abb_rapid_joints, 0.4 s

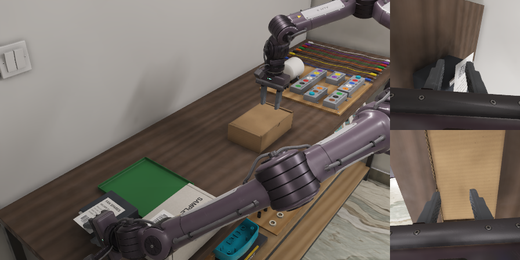R joints 107 24 -116 83 -72 17 61, 551 -132 143, 1 0 -100, 100 -4 1, 47. L joints 71 69 -119 50 18 22 14, 629 633 73, 86 -6 -50, 50 -3 87, 34. Torso joints 747. Base. Camera -23 1028 823, 53 -66 -53, -79 -62 -1
T_ROB_R: MoveAbsJ [107.0,24.2,-116.4,83.3,-72.0,16.9,61.0], vmax, fine, tool0;
T_ROB_R: g_MoveTo 46.8;
T_ROB_L: MoveAbsJ [71.3,69.2,-118.6,49.8,17.6,21.7,13.9], vmax, fine, tool0;
T_ROB_L: g_MoveTo 34.1;
Set_torso [746.7];
Set_base [0.0,0.0,0.0];

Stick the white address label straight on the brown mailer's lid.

T_ROB_R: MoveAbsJ [107.1,24.2,-116.3,83.4,-72.0,16.9,61.0], vmax, fine, tool0;
T_ROB_L: MoveAbsJ [70.5,66.4,-117.5,45.9,16.9,22.7,14.9], vmax, fine, tool0;
Set_base [0.2,0.0,0.0];
